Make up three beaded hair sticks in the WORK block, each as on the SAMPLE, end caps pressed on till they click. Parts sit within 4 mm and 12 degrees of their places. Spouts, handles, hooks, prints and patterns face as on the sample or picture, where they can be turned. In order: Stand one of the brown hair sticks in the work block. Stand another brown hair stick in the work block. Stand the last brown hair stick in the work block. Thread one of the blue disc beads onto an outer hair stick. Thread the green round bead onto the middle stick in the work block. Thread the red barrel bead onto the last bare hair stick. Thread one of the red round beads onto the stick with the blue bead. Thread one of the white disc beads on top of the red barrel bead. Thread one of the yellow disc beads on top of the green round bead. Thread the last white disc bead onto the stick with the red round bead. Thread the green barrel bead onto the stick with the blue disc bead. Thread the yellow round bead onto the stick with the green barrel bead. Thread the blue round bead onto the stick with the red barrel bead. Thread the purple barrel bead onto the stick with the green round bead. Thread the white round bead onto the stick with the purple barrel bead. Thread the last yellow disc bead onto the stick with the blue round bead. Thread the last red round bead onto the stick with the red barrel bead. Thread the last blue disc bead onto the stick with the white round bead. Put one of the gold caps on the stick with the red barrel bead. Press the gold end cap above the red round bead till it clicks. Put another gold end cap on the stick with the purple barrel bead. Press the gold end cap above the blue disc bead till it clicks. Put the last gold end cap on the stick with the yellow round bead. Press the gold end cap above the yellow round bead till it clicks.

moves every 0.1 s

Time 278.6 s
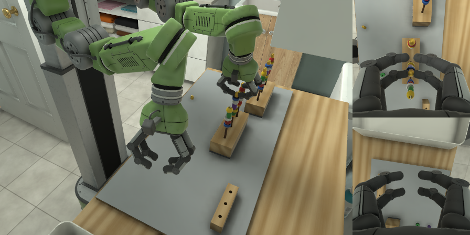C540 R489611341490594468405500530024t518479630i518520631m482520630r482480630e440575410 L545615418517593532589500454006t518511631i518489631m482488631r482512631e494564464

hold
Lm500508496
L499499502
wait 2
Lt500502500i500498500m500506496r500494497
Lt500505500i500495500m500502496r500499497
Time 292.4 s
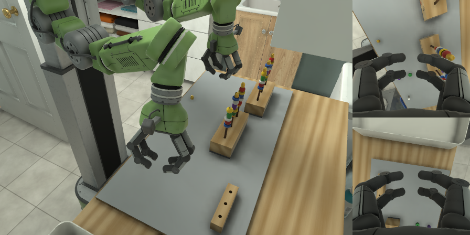C540 R489611341490594468405500530024t518479630i518520631m482520630r482480630e440575410 L532614443509599506569499428019t518518630i518482630m482482631r482518631e482574494

L478526538505491497500
L479530537505491497500
L481532535505491497500
L481534534505490498500e479517526
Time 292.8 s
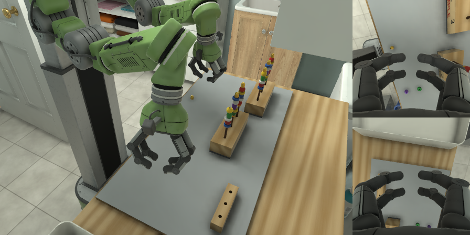C540 R489611341490594468405500530024t518479630i518520631m482520630r482480630e440575410 L524627458512598514578499438019t518518630i518482630m482482631r482518631e471583506

L482535532504491498500e480516525
L482536531504491497500e481515524
L483536529505491497500
L485535526505492498500
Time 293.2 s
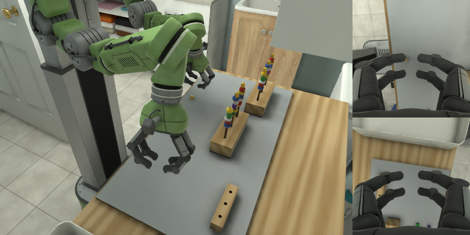C540 R489610341490594468405500530024t518479630i518520631m482520630r482480630e440576410 L517642471513597522586500449019t518518630i518482630m482482631r482518631e462590517

L489530518503494498500
L494522511502495499500
L497511505
hold
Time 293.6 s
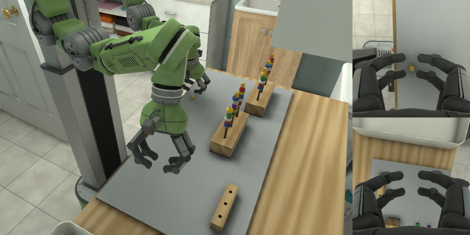C540 R489611341490594468405500530024t518479630i518520631m482520630r482480630e440576410 L514650475513596526589500454019t518518630i518482630m482482631r482518631e460594521

hold
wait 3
L500500500
hold
hold
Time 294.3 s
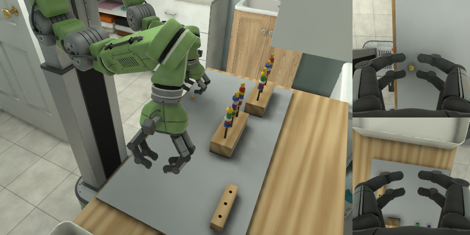C540 R489611341490594468405500530024t518479630i518520631m482520630r482480630e440576410 L514650475513596526589500454019t518518630i518482630m482482631r482518631e460594520

hold
L500505501
L501511501
L501514501
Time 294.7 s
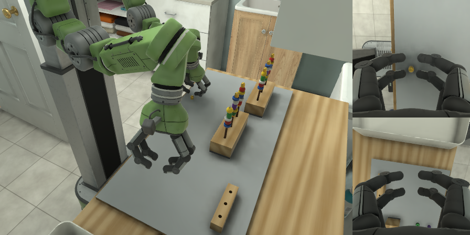C540 R489611341490594468405500530024t518479630i518520631m482520630r482480630e440576410 L515654475513596526589500454019t518518630i518482630m482482631r482518631e460595520

L500513501
L500512501
L499510501
L499505501
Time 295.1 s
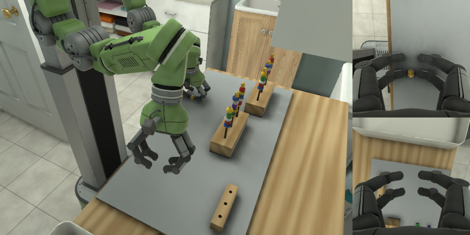C540 R489611341490594468405500530024t518479630i518520631m482520630r482480630e440576410 L515658475513596526589500454019t518518630i518482630m482482631r482518631e460597520

hold
hold
Lt500496500i500503500m500503500r500497500
Lt500494500i500505500m500505500r500495500
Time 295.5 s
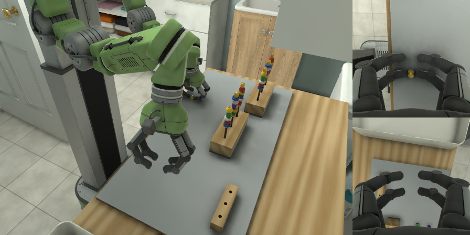C540 R489611341490594468405500530024t518479630i518520631m482520630r482480630e440576410 L515659475513596526589500454016t518516630i518484630m482484631r482516631e460598520

Lm500505500r500495500
Lt500499499i500503498m500503498r500497498
Lt500493495i500512492m500513492r500487492
Lt500487491i500521486m500521485r500479485
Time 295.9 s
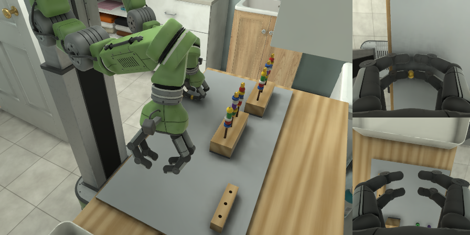C540 R489611341490594468405500530024t518479630i518520631m482520630r482480630e440576410 L515659475513596526589500454005t518511629i518490628m482488629r482512629e460597520

Lt500487491i500520486m500523484r500477484
Lt500493496i500512493m500520487r500480487
Lt500505505i500494505m500500502r500500502
Lt500506505i500493505
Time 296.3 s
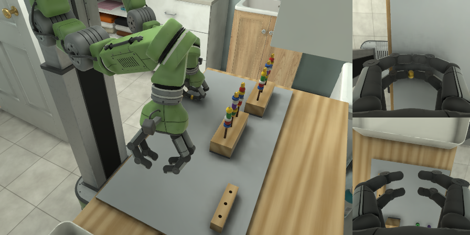C540 R489611341490594468405500530024t518479630i518520631m482520630r482480630e440576410 L515659475513596526589500454000t518509628i518493628m482488630r482513630e460597520

Lm500500502r500500502
hold
Lm500502500r500498500
Lt500499500
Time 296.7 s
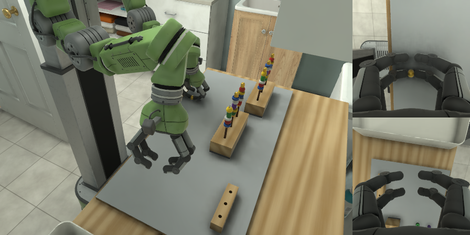C540 R489611341490594468405500530024t518479630i518520631m482520630r482480630e440576410 L515659475513596526589500454008t518512631i518488630m482487632r482513632e460597520

Lt500499500r500497499
Lm500503499
Lr500497499
L500498501
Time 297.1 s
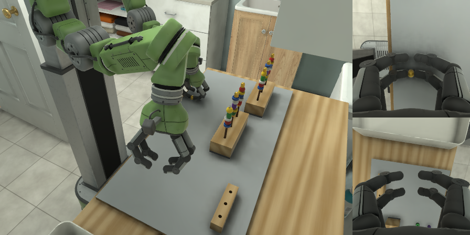C540 R489611341490594468405500530024t518479630i518520631m482520630r482480630e440576410 L515658475513596526589500454007t518511631i518488630m482487632r482513632e460597520

L500491501m500504498
L499482498r500496498
L499473490
L499468481
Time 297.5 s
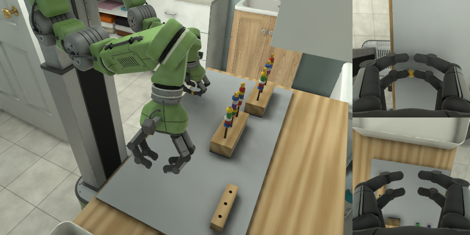C540 R489611341490594468405500530024t518479630i518520631m482520630r482480630e440576410 L515650472513596526589500454007t518511631i518488630m482487631r482513632e461595519

L499466471m500504498
L499466463r500495497
L501467459m500505498
L502469458500500500500
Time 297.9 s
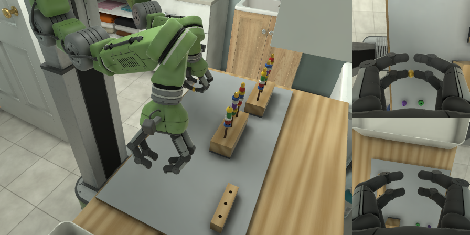C540 R489611341490594468405500530024t518479630i518520631m482520630r482480630e440576410 L515635456513596526589500454007t518511631i518488630m482487631r482512631e468587507

L505470459
L508470459
L511472459m500505497r500495497
L514473459
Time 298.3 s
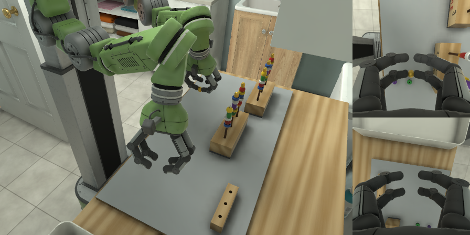C540 R489611341490594468405500530024t518479630i518520631m482520630r482480630e440576410 L520623437513595527589500454007t518511631i518488630m482488631r482512631e475577490

L517475459r500494497
L520475459m500506497
L521477460
L522478460
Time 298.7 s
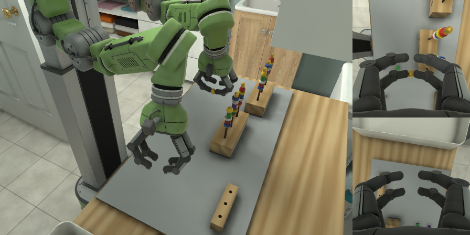C540 R489611341490594468405500530024t518479630i518520631m482520630r482480630e440576410 L527614421513595527589501454007t518511631i518488630m482488631r482512631e484566472

Re501501499 L522480460e520464461
L520485463
L515495472
L509503484
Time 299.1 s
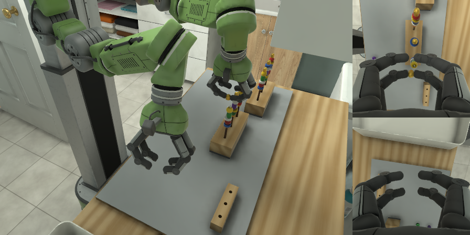C540 R489611341490594468405500530024t518479630i518520631m482520630r482480630e440576410 L536608404513595527589501454007t518511631i518488630m482488631r482512631e492553457

L504503494r500493497
hold
Lm500507497
hold
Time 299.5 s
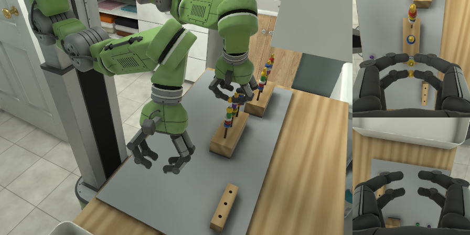C540 R489611341490594468405500530024t518479630i518520631m482520630r482480630e440576410 L537609403513596526589500454007t518511631i518488630m482488631r482512631e493553455

hold
hold
L500501502
hold
Lr500493497
